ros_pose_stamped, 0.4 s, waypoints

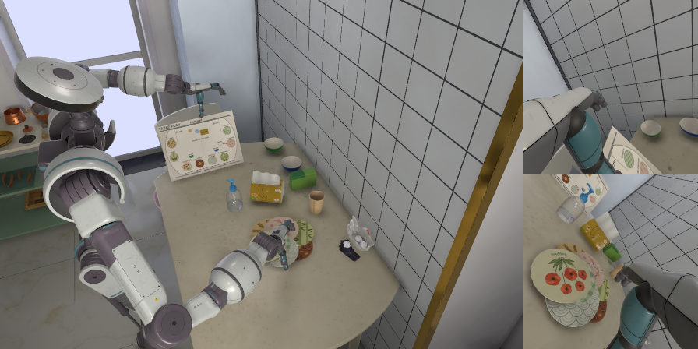R 670 -262 114, 44 -3 -90, 46 86 20, 119, tips 22 -31 141, 30 145 143, 6 146 144. L 603 586 360, 38 -10 -92, -82 -51 -28, 119, tips 21 33 140, 30 -146 143, 6 -147 143. Base. Camera 229 -1295 1441, 24 73 -64, 94 -35 -4
right_pose: {position: {x: 0.6696, y: -0.2623, z: 0.1136}, orientation: {x: 0.257, y: 0.940, z: 0.046, w: 0.220}}
right_gripper: {position: 0.1190}
right_thumb: {thumb_x: 0.0216, thumb_y: -0.0314, thumb_z: 0.1414}
right_index: {index_x: 0.0299, index_y: 0.1448, index_z: 0.1430}
right_middle: {middle_x: 0.0057, middle_y: 0.1458, middle_z: 0.1437}
left_pose: {position: {x: 0.6034, y: 0.5855, z: 0.3602}, orientation: {x: -0.846, y: 0.494, z: -0.192, w: 0.051}}
left_gripper: {position: 0.1190}
left_thumb: {thumb_x: 0.0212, thumb_y: 0.0329, thumb_z: 0.1403}
left_index: {index_x: 0.0300, index_y: -0.1456, index_z: 0.1429}
left_middle: {middle_x: 0.0060, middle_y: -0.1470, middle_z: 0.1428}
base: {forward: 0.0000, left: 0.0000, turn_left: 0.000}

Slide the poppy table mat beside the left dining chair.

right_pose: {position: {x: 0.6599, y: -0.1872, z: 0.0957}, orientation: {x: 0.066, y: 0.993, z: 0.039, w: 0.085}}
right_thumb: {thumb_x: 0.0214, thumb_y: -0.0312, thumb_z: 0.1412}
right_index: {index_x: 0.0299, index_y: 0.1469, index_z: 0.1426}
right_middle: {middle_x: 0.0057, middle_y: 0.1464, middle_z: 0.1433}
left_pose: {position: {x: 0.6480, y: 0.5680, z: 0.3744}, orientation: {x: -0.682, y: 0.668, z: -0.263, w: 0.139}}
left_thumb: {thumb_x: 0.0212, thumb_y: 0.0264, thumb_z: 0.1437}
left_index: {index_x: 0.0298, index_y: -0.1413, index_z: 0.1446}
left_middle: {middle_x: 0.0060, middle_y: -0.1447, middle_z: 0.1440}
base: {forward: -0.0006, left: -0.0001, turn_left: 0.000}
